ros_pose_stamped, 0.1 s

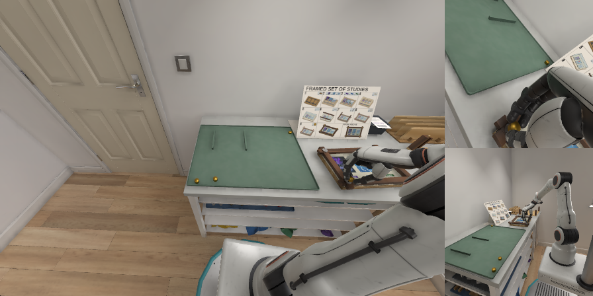R 449 -324 80, -2 0 -100, 81 59 -1, 11, tips 21 48 177, 34 79 178, 9 82 178, -14 61 79, -31 60 72. Base. Camera 21 167 609, 70 10 -71, 15 -99 0
pose: {position: {x: 0.4486, y: -0.3242, z: 0.0802}, orientation: {x: -0.452, y: -0.892, z: 0.002, w: 0.009}}
gripper: {position: 0.0111}
thumb: {thumb_x: 0.0211, thumb_y: 0.0481, thumb_z: 0.1765}
index: {index_x: 0.0340, index_y: 0.0790, index_z: 0.1778}
middle: {middle_x: 0.0086, middle_y: 0.0820, middle_z: 0.1776}
ring: {ring_x: -0.0144, ring_y: 0.0612, ring_z: 0.0794}
little: {little_x: -0.0313, little_y: 0.0595, little_z: 0.0718}
base: {forward: 0.0000, left: 0.0000, turn_left: 0.000}

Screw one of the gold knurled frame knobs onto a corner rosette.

pose: {position: {x: 0.4484, y: -0.3238, z: 0.0776}, orientation: {x: -0.452, y: -0.892, z: 0.002, w: 0.009}}
gripper: {position: 0.0004}
thumb: {thumb_x: 0.0232, thumb_y: 0.0647, thumb_z: 0.1714}
index: {index_x: 0.0319, index_y: 0.0706, index_z: 0.1750}
middle: {middle_x: 0.0083, middle_y: 0.0738, middle_z: 0.1741}
ring: {ring_x: -0.0148, ring_y: 0.0614, ring_z: 0.0789}
little: {little_x: -0.0307, little_y: 0.0595, little_z: 0.0718}
base: {forward: 0.0000, left: 0.0002, turn_left: 0.000}
